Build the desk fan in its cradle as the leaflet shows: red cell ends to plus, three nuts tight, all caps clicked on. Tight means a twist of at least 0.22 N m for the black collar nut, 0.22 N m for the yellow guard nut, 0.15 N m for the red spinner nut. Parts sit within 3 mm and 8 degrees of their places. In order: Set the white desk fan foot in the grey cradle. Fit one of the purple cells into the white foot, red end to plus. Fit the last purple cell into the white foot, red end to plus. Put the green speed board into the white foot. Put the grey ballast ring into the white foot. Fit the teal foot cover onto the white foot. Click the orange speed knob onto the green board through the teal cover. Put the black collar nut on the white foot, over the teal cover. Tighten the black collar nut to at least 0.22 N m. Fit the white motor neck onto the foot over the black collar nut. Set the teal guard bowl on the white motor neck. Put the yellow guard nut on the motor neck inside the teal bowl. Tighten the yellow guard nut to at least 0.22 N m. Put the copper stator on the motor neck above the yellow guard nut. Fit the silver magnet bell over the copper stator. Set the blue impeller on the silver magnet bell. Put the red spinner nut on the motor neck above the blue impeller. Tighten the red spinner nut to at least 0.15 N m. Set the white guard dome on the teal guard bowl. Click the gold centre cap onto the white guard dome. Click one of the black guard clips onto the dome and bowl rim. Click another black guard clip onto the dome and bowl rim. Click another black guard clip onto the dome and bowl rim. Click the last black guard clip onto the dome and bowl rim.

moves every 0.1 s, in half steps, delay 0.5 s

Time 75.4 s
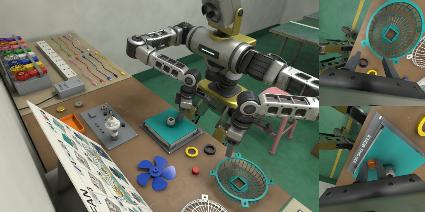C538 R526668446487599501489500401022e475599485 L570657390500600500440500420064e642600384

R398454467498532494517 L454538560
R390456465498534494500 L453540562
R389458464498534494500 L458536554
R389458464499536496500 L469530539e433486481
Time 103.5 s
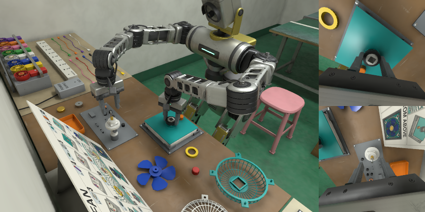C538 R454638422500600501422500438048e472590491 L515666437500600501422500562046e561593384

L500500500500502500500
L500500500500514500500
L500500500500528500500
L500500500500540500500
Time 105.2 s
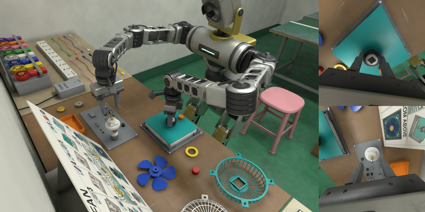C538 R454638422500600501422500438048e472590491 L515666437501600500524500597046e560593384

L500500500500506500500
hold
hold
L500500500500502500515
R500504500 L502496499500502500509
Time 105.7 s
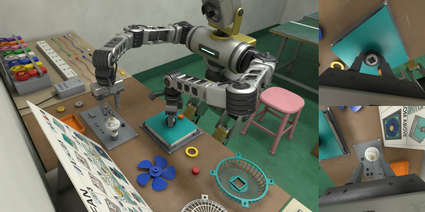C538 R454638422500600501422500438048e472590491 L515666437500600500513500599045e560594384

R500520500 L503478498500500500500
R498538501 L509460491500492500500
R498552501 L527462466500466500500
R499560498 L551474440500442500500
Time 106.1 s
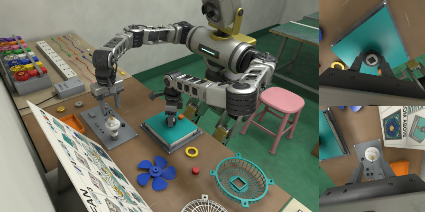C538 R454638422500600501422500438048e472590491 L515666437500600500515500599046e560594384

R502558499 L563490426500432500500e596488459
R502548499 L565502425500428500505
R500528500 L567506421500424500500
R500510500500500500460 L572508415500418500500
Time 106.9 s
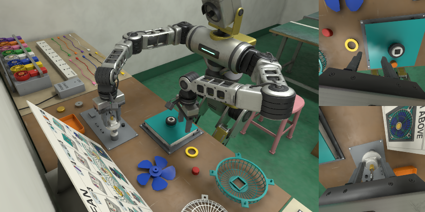C538 R454654422500600501422500438048e471598492 L528658422500600500466499594056e581589375

R500498500500500500490 L579510407500410500500
L575510412499416498500
R500500500 L565512425499428498500
L554512437499440498500
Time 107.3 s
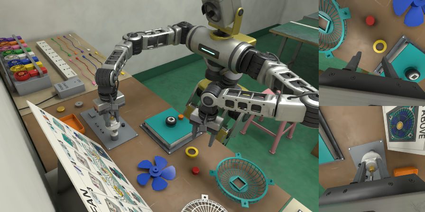C538 R454655422500600501422501438032e470598492 L547661401500600500412499548059e609593372

L548516444500446500500
L545522446500450500500
L536528460499462498500
L520530476499476498500
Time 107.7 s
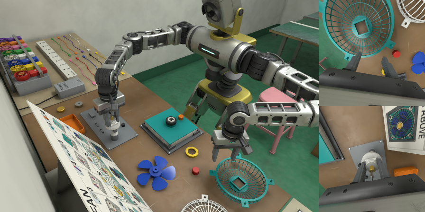C538 R454655422500600501422501438032e471598492 L561663384499600500400499492059e633599379

L507520490
L502508496
hold
hold
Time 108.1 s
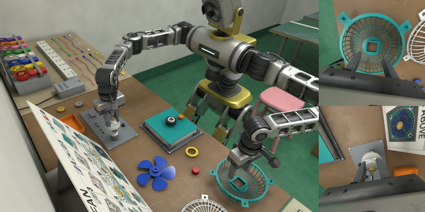C538 R454655422500600501422501438032e470598492 L573667370500600500414500449059e643601385

R500476500
R500450500
R501416502
R508394501
R535392507
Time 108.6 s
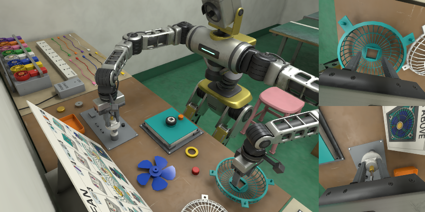C538 R454655422500600501422501438032e470598492 L575671368500600500418500443059e644601385

R565410515
R593438525
R610462528
R618476529
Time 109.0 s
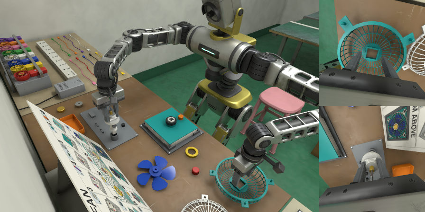C538 R454646422500600501422501438032e471594492 L575671368500600500418500443059e644601385

R616480528
R598482524
R577486519
R556490514500500500500
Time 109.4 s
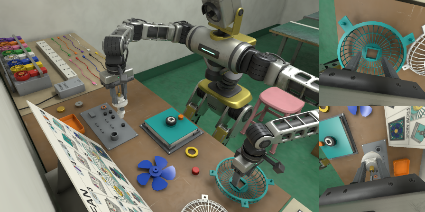C538 R466626425500600500422500438032e470584496 L575671368500600500418500443059e644601385

R544494510
R537494508
R537494508
R541494510
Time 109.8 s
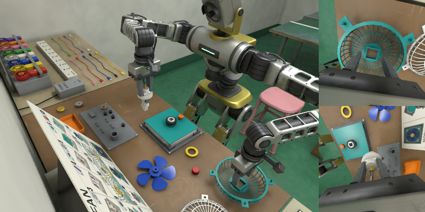C538 R487622430499600500422500438032e469580498 L575671368500600500418500443059e644601385

R545498512
R544514510
R537534508
R522560507
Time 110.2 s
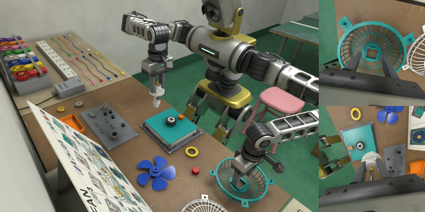C538 R500620433499600500422500438032e471578498 L575671368500600500418500443059e644601385

R510578503e492530499
R503572500
R500554500
R500528500
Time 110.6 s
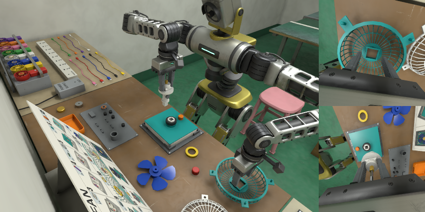C538 R509620436499600500422500438032e472577496 L575671368500600500418500443059e644601385

hold
R500500500
hold
hold
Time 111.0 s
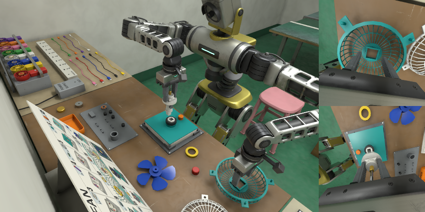C538 R512635436499600501422500438032e471583495 L575671368500600500418500443059e644601385

R503500500
R508502501
R511504502
R511504502
R511504502
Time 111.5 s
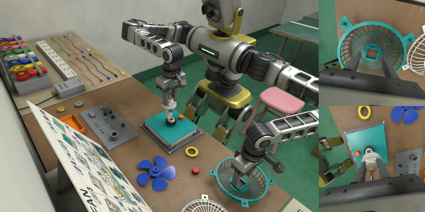C538 R512638436500600500422500438032e470585495 L575671368500600500418500443059e644601385

R508504501500502500500
R506506501
R503508500
R500510500
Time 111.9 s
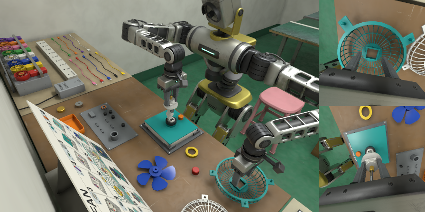C538 R513639437499600500422500438032e471585494 L575671368500600500418500443059e644601385

R500510500
R500510500
R500512500
R500512500
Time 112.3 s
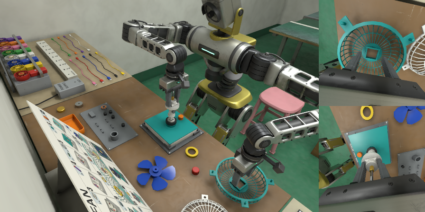C538 R515640437499600500421500439032e471586494 L575671368500600500418500443059e644601385

R500510500
R500510500
R500510500
R500508500
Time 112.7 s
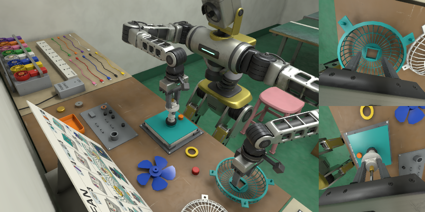C538 R515643437500600501421500438032e471587493 L575671368500600500418500443059e644601385

R500506500
R500504500
R500504500
R500506500
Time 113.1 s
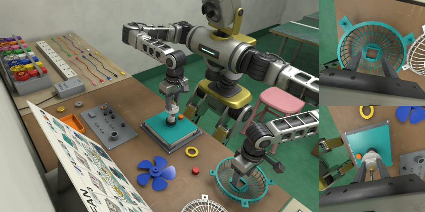C538 R515645437499600500421500438032e471588493 L575671368500600500418500443059e644601385

R500500500
hold
hold
hold
hold
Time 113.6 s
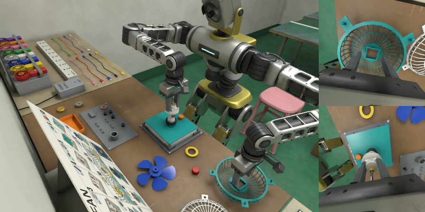C538 R515646437499600500421500438032e471589493 L575670368500600500418500443059e644601385

hold
R500498500500500500514
R500498500500500500509
R500496500 L500502500500502500500
R500478500 L500514500
R497458502 L498528501500500500500
R486442508 L498534501
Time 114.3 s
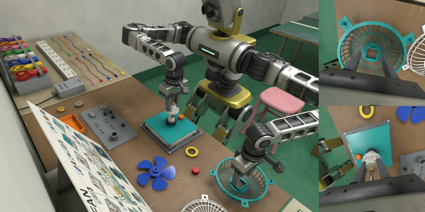C538 R515646437500600501421500438034e470589493 L575671368500600500418500443059e644601385

R468440520 L500530503
R440458540 L500518500
R414482558500500500504 L500506500500500500460
R400494566 L500500500500500500460
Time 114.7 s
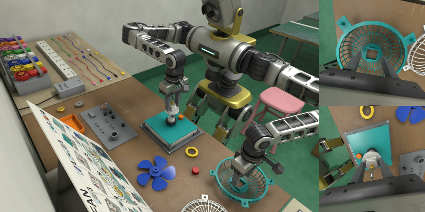C538 R515643437500600501421500438041e471588493 L575672368500600500417500444059e643601385

R398496567500498500500 L500500500500500500460
R398496567 L500500500500498500490
R396496568 L500500500500498500490
R396496568 L500500500500500500490
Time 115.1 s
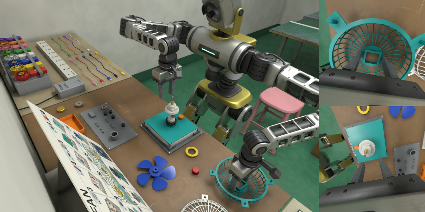C538 R506633443500600500421500438041e467583500 L575678368500600500417500444059e642602384

R398496567e498506587
R398496567
R398496567
R404496565
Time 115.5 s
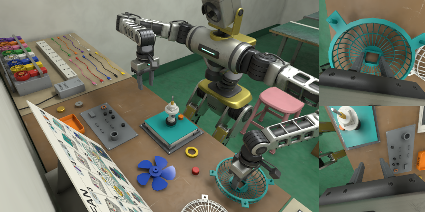C538 R484632457500600500422500438045e460586522 L575678368500600500418500443043e642602384

R416498557500500500500
R438506541
R463512524
R483510510
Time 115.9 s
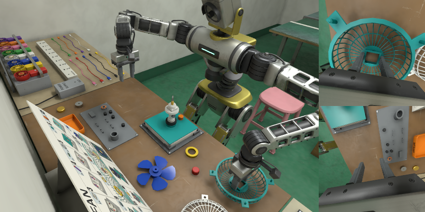C538 R462631472500600500422500438045e459588541 L575678368500600500418500443043e642602384

hold
hold
hold
hold
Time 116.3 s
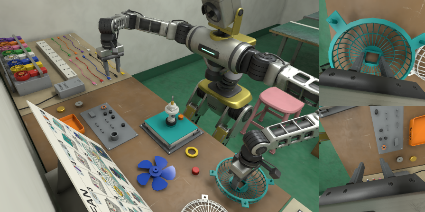C538 R446631482501600500422500438045e460591551 L575678368500600500418500443043e642602384

L496478505
L491456511
L473440531
L455434551
L441428566
L435426575500498500500
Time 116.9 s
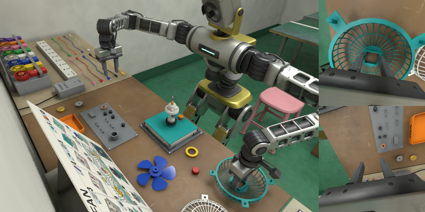C538 R445632483500600500422500438045e460592552 L575678368500600500418500443043e642602384

L435424578
L435426578502498499500e421466468
L435426578e412456472
L434426576500498500500e405450479
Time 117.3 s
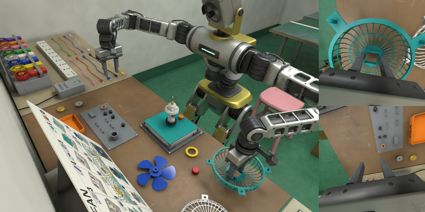C538 R445632483500600500422500438045e460591552 L569666375500600500418500443043e640601383

L434426576
L435428575501498502500
L446438565
L456452553
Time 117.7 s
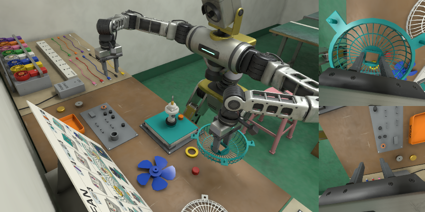C538 R445632483500600500422500438045e460591552 L558652389500600499418500442043e626596376

L464462543
L468470535500498500500
L465476537e452470515
L462482544e447472518
